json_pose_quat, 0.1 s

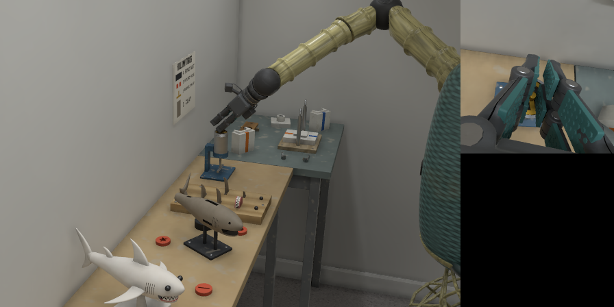R 879 -229 185, 70 -2 -71, -1 -100 1, 9. Camera 117 1463 808, 36 -86 -37, -92 -40 3
{"arm": {"position": [0.879, -0.229, 0.185], "rotation": [0.007, 0.926, -0.005, 0.378], "gripper": 0.009}}

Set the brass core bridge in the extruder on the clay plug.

{"arm": {"position": [0.878, -0.229, 0.185], "rotation": [0.007, 0.926, -0.004, 0.377], "gripper": 0.019}}
